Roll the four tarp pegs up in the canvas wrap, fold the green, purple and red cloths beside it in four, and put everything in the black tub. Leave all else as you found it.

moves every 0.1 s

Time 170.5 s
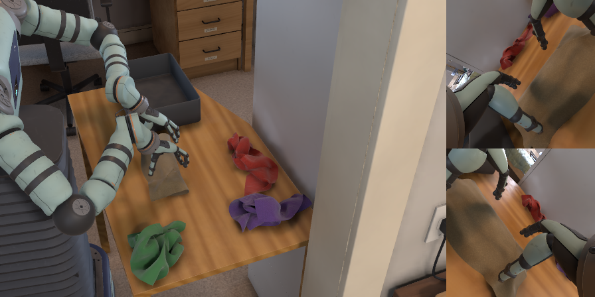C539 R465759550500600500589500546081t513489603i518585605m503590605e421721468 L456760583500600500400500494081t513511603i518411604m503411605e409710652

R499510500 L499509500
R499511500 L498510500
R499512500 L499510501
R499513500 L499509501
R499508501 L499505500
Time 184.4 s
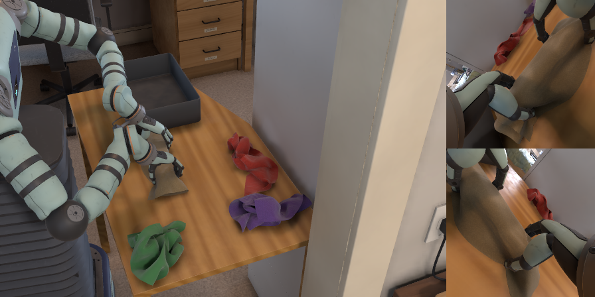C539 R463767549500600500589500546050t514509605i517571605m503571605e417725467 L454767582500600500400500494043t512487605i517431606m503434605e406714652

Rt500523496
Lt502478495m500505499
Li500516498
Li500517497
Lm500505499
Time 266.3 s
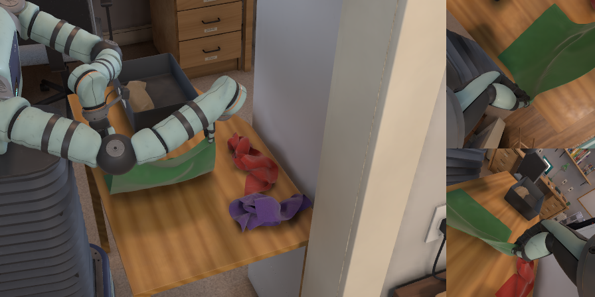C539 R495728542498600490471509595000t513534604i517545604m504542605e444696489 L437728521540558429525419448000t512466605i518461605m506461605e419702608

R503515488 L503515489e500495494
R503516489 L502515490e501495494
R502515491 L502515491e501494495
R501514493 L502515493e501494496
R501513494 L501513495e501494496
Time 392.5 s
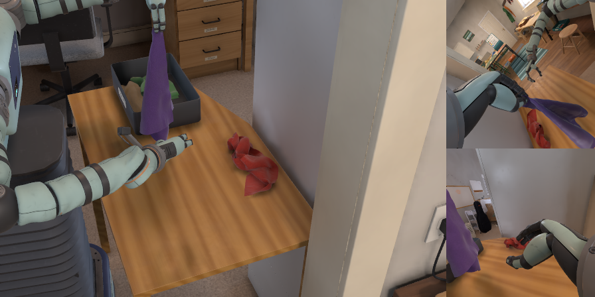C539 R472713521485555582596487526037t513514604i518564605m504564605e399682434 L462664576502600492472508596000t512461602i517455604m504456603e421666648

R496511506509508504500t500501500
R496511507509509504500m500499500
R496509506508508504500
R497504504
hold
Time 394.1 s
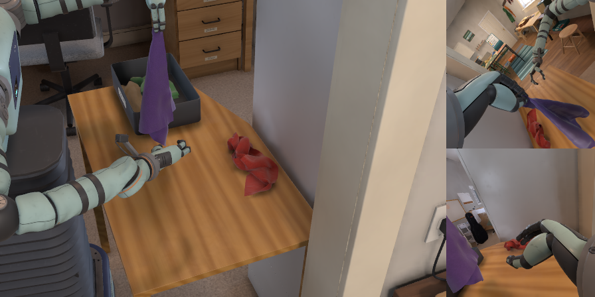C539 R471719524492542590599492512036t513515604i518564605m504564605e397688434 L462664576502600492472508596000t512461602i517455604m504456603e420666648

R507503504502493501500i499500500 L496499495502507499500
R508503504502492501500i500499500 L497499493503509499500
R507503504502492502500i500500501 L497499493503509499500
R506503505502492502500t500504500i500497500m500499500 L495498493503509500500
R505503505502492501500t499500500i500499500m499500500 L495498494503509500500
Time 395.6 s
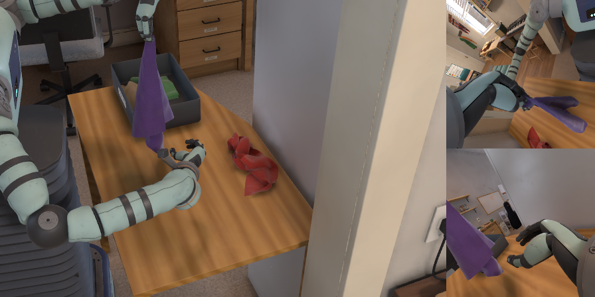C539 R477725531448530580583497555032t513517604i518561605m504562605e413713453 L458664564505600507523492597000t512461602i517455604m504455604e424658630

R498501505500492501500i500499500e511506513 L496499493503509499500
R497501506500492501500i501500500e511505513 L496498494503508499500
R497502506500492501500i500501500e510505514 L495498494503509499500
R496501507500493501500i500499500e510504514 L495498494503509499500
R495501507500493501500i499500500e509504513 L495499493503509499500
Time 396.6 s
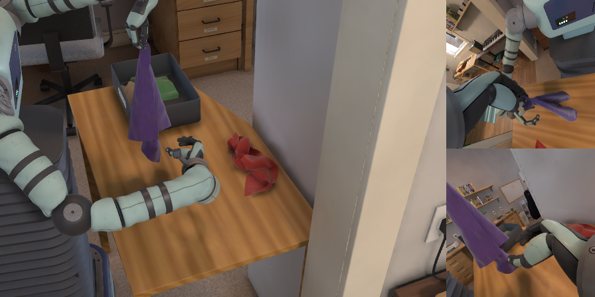C539 R473728536425525561563499578031t513517604i518561605m504561605e422718466 L455664556512598516553481583000t512460601i517456604m504455604e423652615

R491500507500492501500e506503512 L494498493503509499500
R491500506500493501500e505502511 L495499494503508499500e498501482
R494500504500496501500e504501508 L497499497e499504486
L498499500500502500500
hold
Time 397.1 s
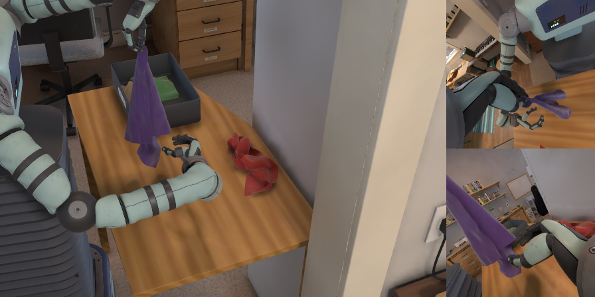C539 R470729538420524555557500582030t513518604i518561605m504561605e423719470 L454664554514598517561478576000t511460601i517456604m504455604e422651609

hold
hold
hold
hold
hold
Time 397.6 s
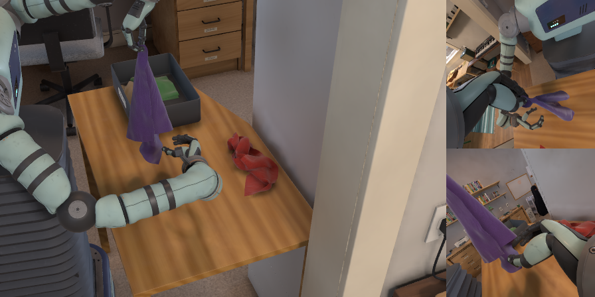C539 R470729538420524555557500582030t513518604i518561605m504561605e423719470 L454664554514598517561478576000t511460601i517456604m504455604e422651609

hold
hold
hold
hold
hold
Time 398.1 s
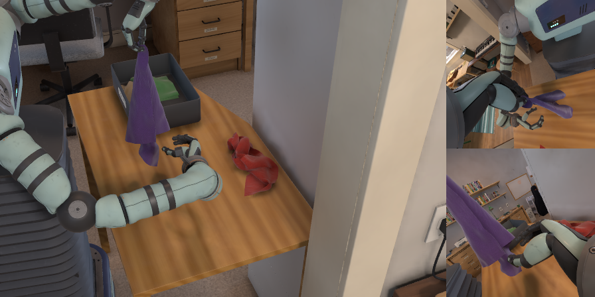C539 R470729538420524555557500582030t513518604i518561605m504561605e423719469 L454664554514598517561478576000t511460601i517456604m504455604e422651609

hold
hold
hold
hold
hold
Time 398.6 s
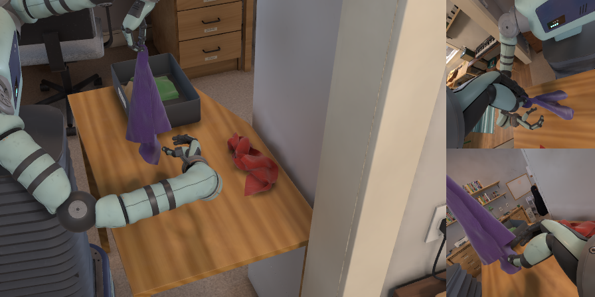C539 R470729538420524555557500582030t513518604i518561605m504561605e423719469 L454664554514598517561478576000t511460601i517456604m504455604e422651609

hold
hold
hold
hold
hold
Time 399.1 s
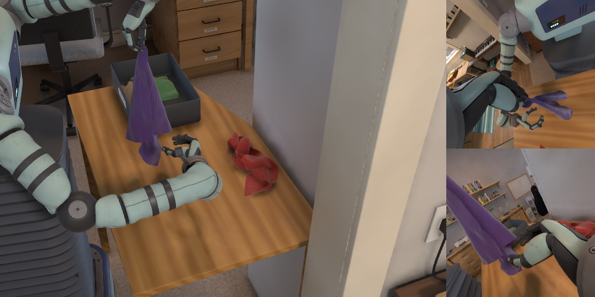C539 R470729538420524555557500582030t513518604i518561605m504561605e423719469 L454664554514598517561478576000t511460601i517456604m504455604e422651609

hold
hold
hold
hold
hold
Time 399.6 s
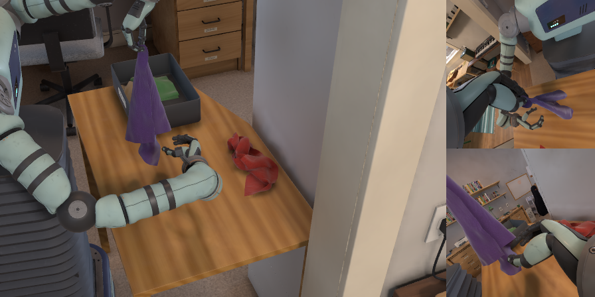C539 R470729538420524555557500582030t513518604i518561605m504561605e423719469 L454664554514598517561478576000t511460601i517456604m504455604e422651609

hold
hold
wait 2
R498499502i500499500
R494500508t500503500i499498500e499507507
R490502514t501507499i499495499m500498500e496513510
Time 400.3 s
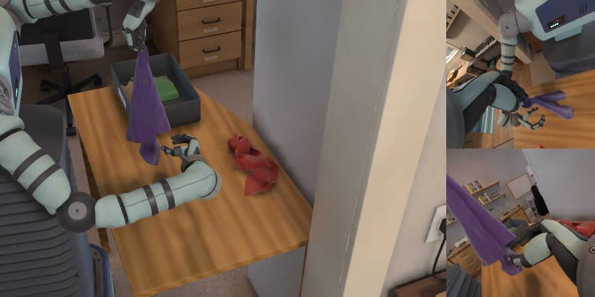C539 R469729540420524555557500582028t513519604i518559605m504560605e423721470 L454664554514598517561478576000t511460601i517456604m504455604e422651609

R489503516t500501500i500499500m500499500e495512509
R489502515t500506499i500495499m500497500e496509506
R489501512t499500500i500500501m500498500
R488501510t500504500i500498500
R487501509t501510498i500494499m500496499
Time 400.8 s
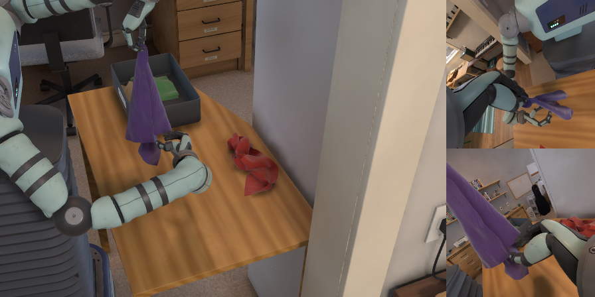C539 R463731547420524555557500582020t513524604i518556605m504557605e419726472 L454664554514598517561478576000t511460601i517456604m504455604e422651609

R486501508t500498500i501500500m500501500
R485500506i500502501m500500501
R485499505i500504501m500501501
R488499504t500497501
R492499502
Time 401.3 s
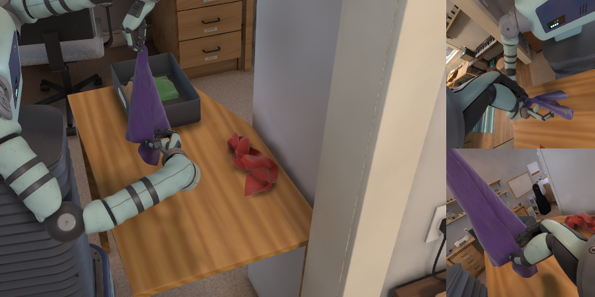C539 R457732549420524555557500582022t513522604i518557606m504557606e415729471 L454664554514598517561478576000t511460601i517456604m504455604e422651609

R495499501
hold
R499498501
Rt500503500i500497500m500497500
Rt500506499i500495499m500498499
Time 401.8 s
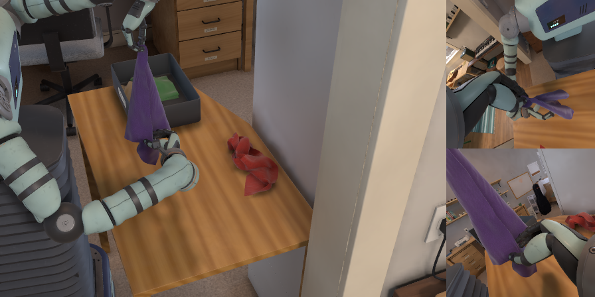C539 R456732550420524555557500582020t513523605i518555606m504556606e414729470 L454664554514598517561478576000t511460601i517456604m504455604e422651609

Rt500502500i500497500m500497500
Rt500506499i500496499m500498499
Rt500501500i500498500m500498500
Rt500502500i500498500
Rt501509497i500493498m500496499
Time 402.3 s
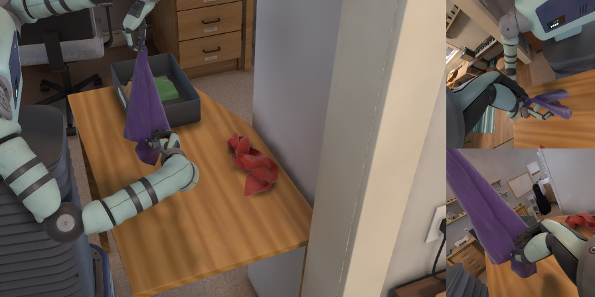C539 R456732550420524555557500582012t513528604i518551605m504553605e414729471 L454664554514598517561478576000t511460601i517456604m504455604e422651609

Rt502517494i499488496m500494498
Rt500499501i500500501m500499501
Rt499495502i500503501m500501501
Rt500503499i500497499m500499500
Rt501514495i499490496m500494498
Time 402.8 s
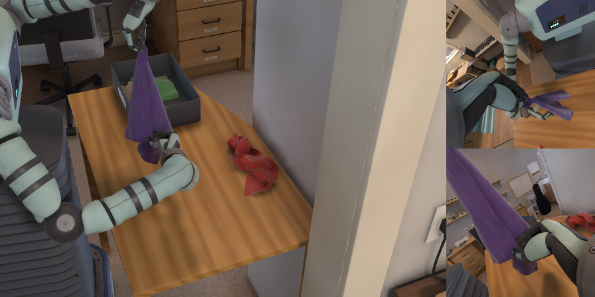C539 R456732550420524555557500582001t513533603i517546604m504549605e414729471 L454664554514598517561478576000t511460601i517456604m504455604e422651609

Rt502516494i499489496m500494498
hold
Rt502513495i500490496m500497499
Rt502513494
Rt502513494i500489496m500497499
Rt502514494
Rm500497499
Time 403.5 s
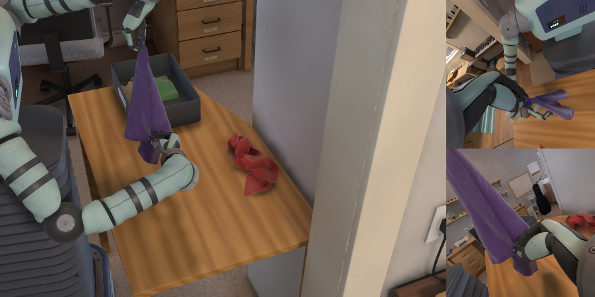C539 R456732550420524555557500582000t513536602i518545604m503545603e414729471 L454664554514598517561478576000t511460601i517456604m504455604e422651609

Ri499489495m500497499
hold
Rm501497499
Rt502515494
hold
Ri498488495
R500498499t502515493m500496498 L499498500500499500500
R504496490497501498500 L501499499498497501500
R509494481494503495500 L502499497496494502500e500500501
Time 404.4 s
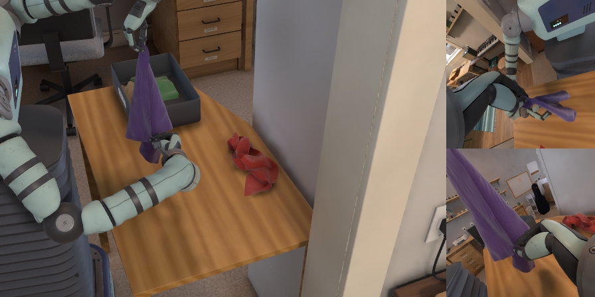C539 R458731546421527555558501582000t512537603i516545605m504543604e415728469 L455664553512598516559480579000t511460601i517456604m504455604e422651609

R511493477493503494500i501487494 L504499495495493502500
R511492477493503495500 L504499496494493502500
R511491477494503495500 L504500496494493503500
R511491477494503495500i497488495 L504501496494493503500
R511491477493504495500 L504501496494493502500
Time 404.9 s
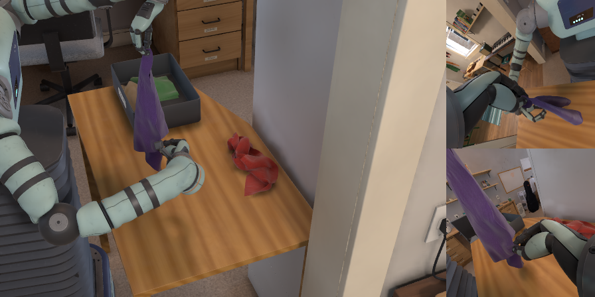C539 R464728534427540556562505578000t514537603i520544605m504542603e416720461 L458665550506600508549490587000t512461602i517456604m504455604e423653609

R511490477493504494500 L504501496495493502500
R511489477493503494500i499487494 L504501495495493503500
R510490477493503495500 L504502495494493503500
R511489478493503495500t502515493 L504502495494493502500
R511488479493503495500 L505502496495493502500
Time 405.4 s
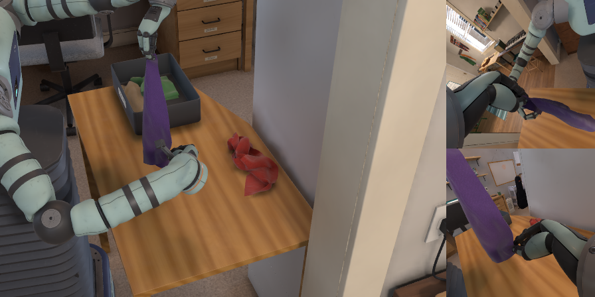C539 R472723520437556554569508572000t514537603i520544605m504542603e416712455 L461667546500600497536503593000t512461602i517456604m504455604e424657610

R511489479493503494500 L505503496495493502500
R511489478493504494500 L504502495494493502500
R511488477493504494500 L504503495494492502500
R511487478493504494500e503489496 L505504495493492501500
R511485478493504494500 L506505495493492501500
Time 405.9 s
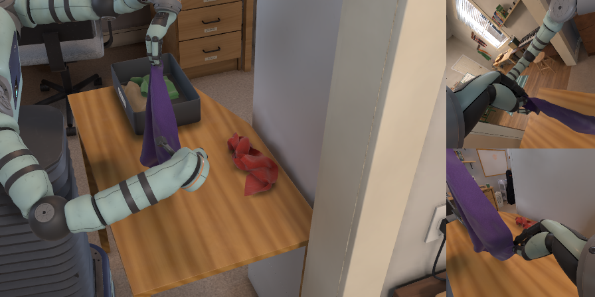C539 R479718507448569550575509566000t514537603i520544605m504542603e417704450 L465669543498599486522514596000t512461602i517456604m504455604e425663612

R512485477493504494500 L506506495493492501500
R512484477492503494500 L505507494493491500500
R512484477492503494500 L505508494493491500500
R511484478493504494500 L506509494493492500500
R511483479493504494500 L506509494493492500500
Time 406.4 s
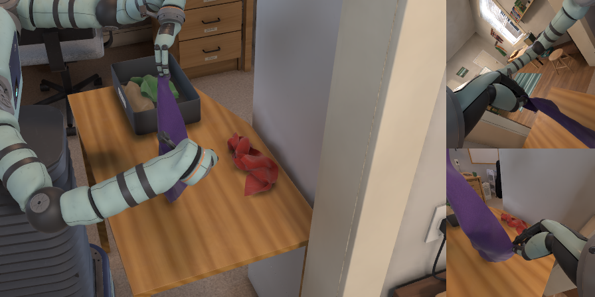C539 R486712495458579544580509560000t514537603i520544605m504542603e418696448 L469674539500597474508526596000t512461602i517456604m504455604e426672615

R510483480492504494500 L505508494492492501500
R509483481492504494500 L504508495492492501500
R508484482492504494500 L503508496493492500500
R507484484493504494500 L503507496494492500500
R506485485493503495500 L502506496494492500500
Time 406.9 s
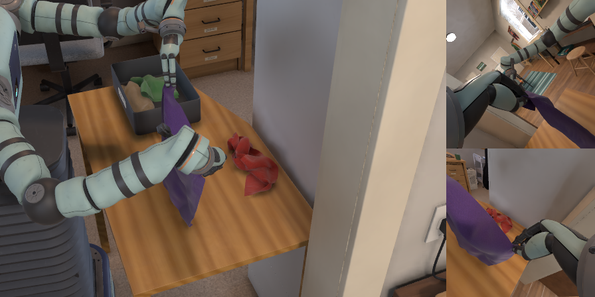C539 R493703483471590534585508552000t514537603i520544605m504542603e418688446 L472679535504592461491539592000t512461602i517456604m504455604e425682618

R506485486493503495500 L502506496495493499500
R505485487493504494500 L502506497495494499500e499510504
R505485488493504494500 L501505497495494499500e499508505
R504485488493503495500 L501504497495494499500e499507505
R504485489494503495500i496488495 L501504497495494499500e499506505
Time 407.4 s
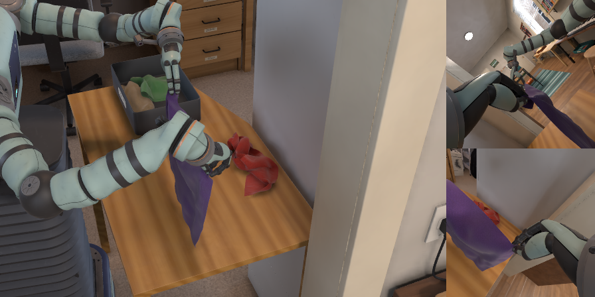C539 R497696475482596523589506545000t513538603i520544605m504542603e418683445 L474683532511588454481548586000t512461602i517455604m504456604e424687621

R504486490494504495500 L501505497496494499500e499506505
R503486490493504494500 L501504497496494498500e499506505
R502486491493503494500i499487494 L500504497495494499500e499506505
R502486492494503495500 L499504498495494499500e499505505
R501486493494503495500 L499504498496494499500e498505505
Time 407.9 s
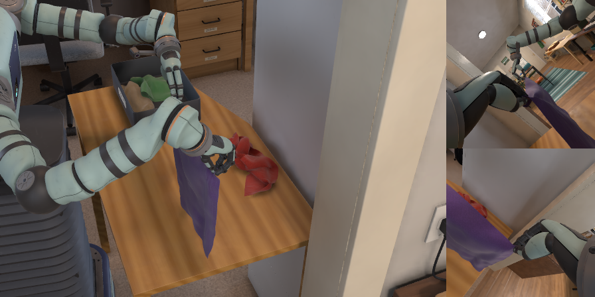C539 R500689469493599513592502539000t512538603i517544605m504542603e418679444 L476686530518584448473555579000t512461602i517455604m504456604e424691625

R501487494494503495500 L499503498496495499500e499504504
R500491497496502497500 L499501499497497499500
L499499501
hold
hold
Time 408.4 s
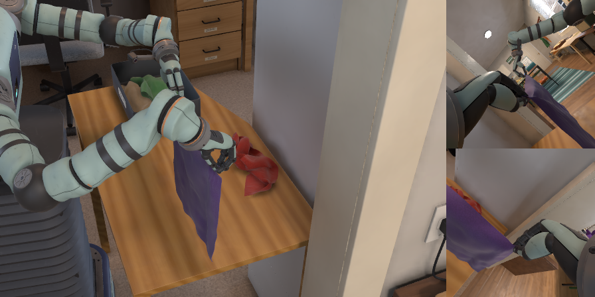C539 R500687468496600508593500537000t512538603i517544605m504542603e417678444 L476687529521582446470558576000t513461602i517455604m504456604e423692627

hold
hold
hold
hold
hold
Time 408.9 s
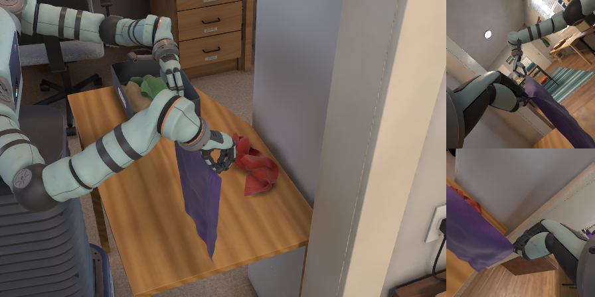C539 R500687468496600508593500537000t512538603i517544605m504542603e417678444 L476687529521582446470558576000t513461602i517455604m504456604e423692627

hold
hold
hold
hold
hold
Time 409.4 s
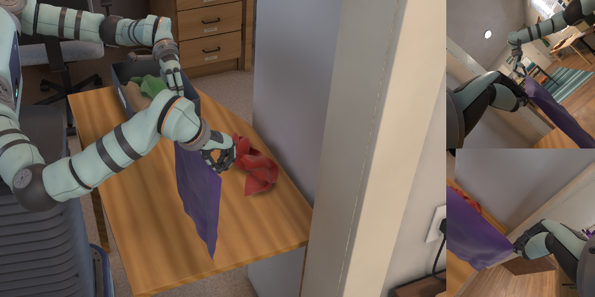C539 R500687468496600508593500537000t512538603i517544605m504542603e417678444 L476687529521582446470558576000t513461602i517455604m504456604e423692627

hold
hold
hold
hold
hold
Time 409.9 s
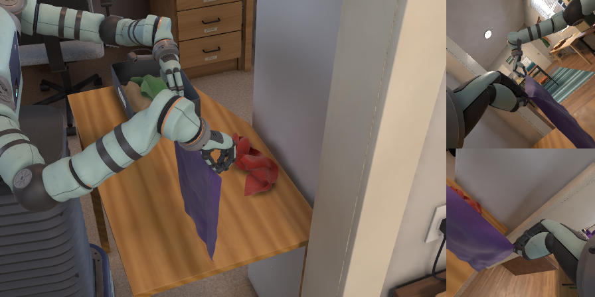C539 R500687468496600508593500537000t512538603i517544605m504542603e417678444 L476687529521582446470558576000t513461602i517455604m504456604e423692627

hold
hold
hold
hold
R496502498 L495502499
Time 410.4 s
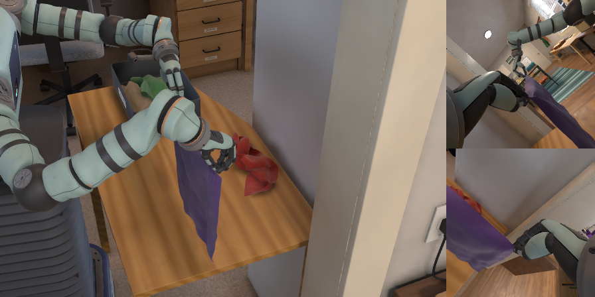C539 R500687468496600508593500537000t512538603i517544605m504542603e417678444 L476687529521582446470558576000t513461602i517455604m504456604e423692627

R493506496 L492507498
R491507495 L491508497
R491508495 L490508497
R490509495 L489509497
R490509495 L489509497
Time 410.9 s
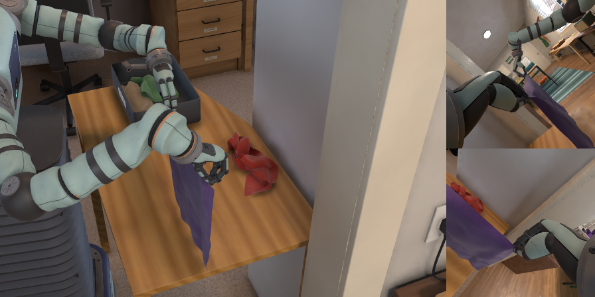C539 R496693464497600508593500537000t512538603i517544605m504542603e412680440 L471693527521582446470558576000t513461602i517455604m504456604e422696627

R489509495 L488509496
R488509494e490508495 L487509496e498502503
R486509495 L486510496e500497505
R485510495499500501500 L485510496501500500500
R484511494499500502500 L483511495502500501500
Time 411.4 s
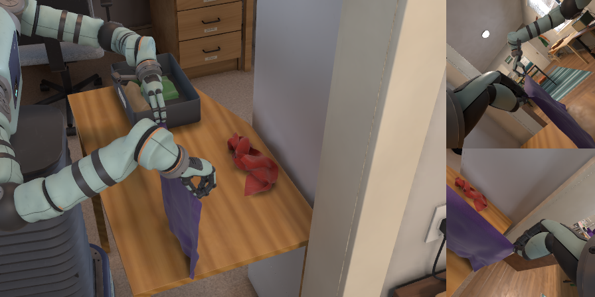C539 R490698461496600508593501537000t512538603i517544605m504542603e405683436 L465698524521582447470557576000t513461602i517455604m504456604e421698629

R483511494 L482511494
R481512494499500501500 L481512494501500501500
R480512494499500502500 L480512494
R480511494 L480511494501500500500
R481511495500500502500 L481511494502500500500
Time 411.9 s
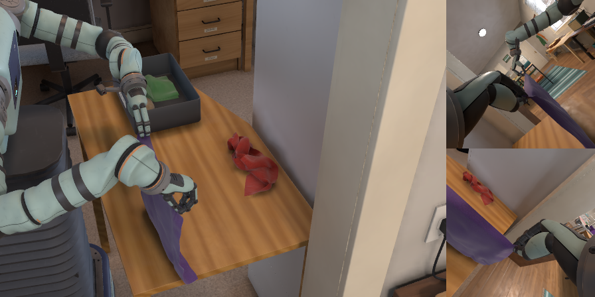C539 R480706457494600507593503537000t512538602i517544605m504542603e395686433 L455706520520584449469555578000t513461602i517455604m504456604e419704628

R481511495 L481512494
R481512494499500502500 L481512494501501501500
R482512494 L482511494501500501500
R483511495 L483511494501500501500
R483510495499500501500 L483511495501500500500
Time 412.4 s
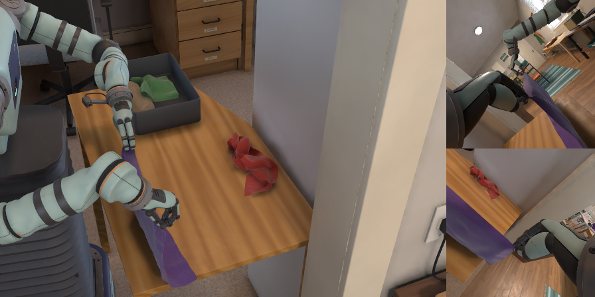C539 R471714454492599506593506536000t512538602i517544605m504542603e386691431 L445714516519585451469552579000t513461602i517455604m504456604e416711625

R483511495499500502500 L483511495501500500500
R484511495 L483511495501500501500
R484511495e488513501 L483511495
R484510495500500501500e487512501 L484510495501500500500
R484510495499500502500e488510501 L484510495502500500500
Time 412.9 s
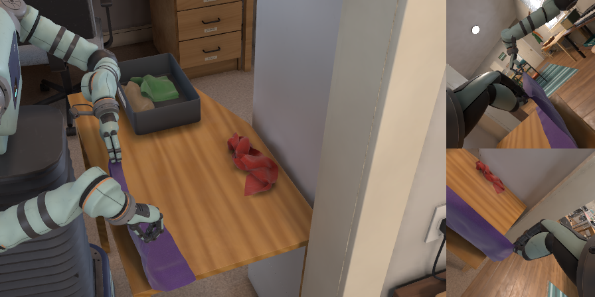C539 R462721450489599506593508536000t512538602i517544605m504542603e378697431 L437720513519586453468551580000t513461602i517455604m504456604e412717622

R484510495e487508501 L484511495
R485510495e487507501 L485510495501500500500
R485510495500500501500e488508502 L485510495
R485510496500500502500e489508502 L485510495501500501500
R486509496e489507502 L485510496
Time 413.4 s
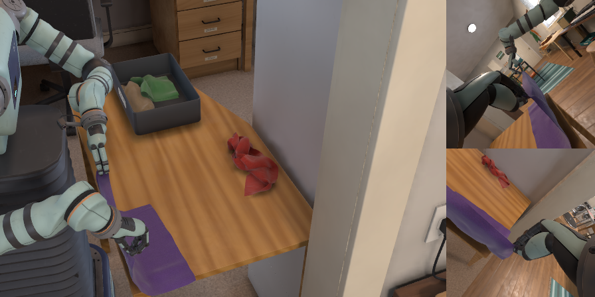C539 R454727447487599505593510536000t512538602i517544605m504542603e370702432 L429727510518587455468549581000t513461602i517455604m504456604e408723619

R487509496499500501500e490509503 L486509496
R487508496e490507503 L486509496501501500500
R487509496499500501500 L487509496
R487509496 L487509497
R487508496500500501500 L487509497
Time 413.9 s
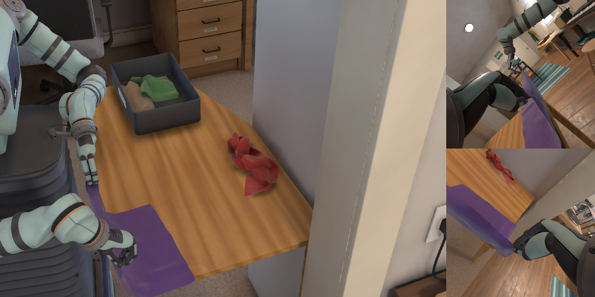C539 R448733445486599504592512536000t512538602i517544605m504542603e364706433 L423732508518588455468548582000t513461602i517455604m504456604e404727617

R488508496500500501500 L488508496
R488508497499500501500 L488508496
R488508497 L488508497501500500500e498502496
R490507497500499501500 L489507497e504497498
R494503498 L493504499e504496499
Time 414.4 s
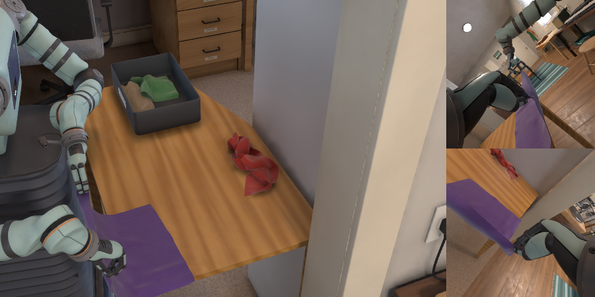C539 R442738442484599504592514537000t512538602i517544605m504542603e358708435 L417738505518588456468547582000t513461602i517455604m504456604e402730615

R497500500 Le502498499
L499498501
hold
hold
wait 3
R509489504500500499500 L508490504
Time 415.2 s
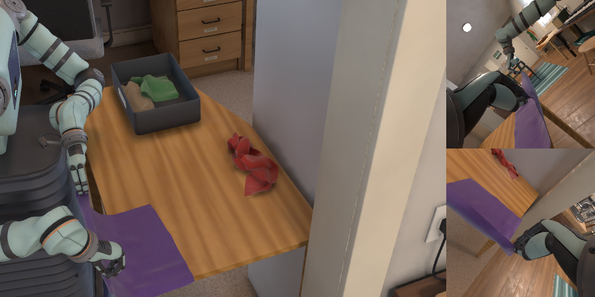C539 R442738442484599503592514537000t512538602i517544605m504542603e358709435 L417738505517588456468547582000t512461602i517455604m504456604e402729615

R519480507 L518481507499499500500
R523478508500501498500 L522478508498500500500
R522478508 L522479508
R521478508501500498500e523492497 L522479509499500499500
R521479508501500498500 L521479509498499499500
